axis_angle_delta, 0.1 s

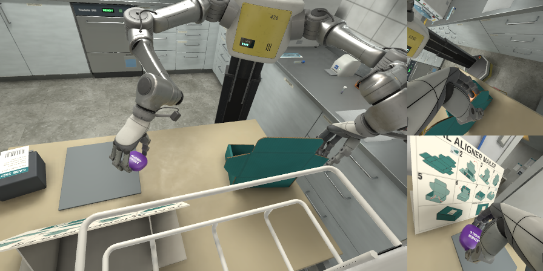R 811 -342 133, 1 0 -100, 90 -44 1, 56, tips 12 13 134, 25 85 135, 7 86 136, -11 84 131. L 704 245 206, 34 -20 -92, 94 6 33, 34, tips 14 -26 134, 25 -76 136, 7 -76 135, -11 -77 131. Base. Camera 1180 -131 686, -70 -3 -72, -16 98 12

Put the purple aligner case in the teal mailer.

right position: -2.3 6.1 0.2; rotation: 0.03 0.07 1.00 7.5; gripper: 4.1; thumb: 0.0 1.9 -0.2; index: -0.1 -0.9 -0.1; middle: 0.0 -0.7 -0.1; ring: 0.0 -0.3 -0.1
left position: 0.0 0.0 0.0; gripper: 3.4; thumb: 0.0 0.0 0.0; index: 0.0 0.0 0.0; middle: 0.0 0.0 0.0; ring: 0.0 0.0 0.0
base: 0.0 0.0 0.0
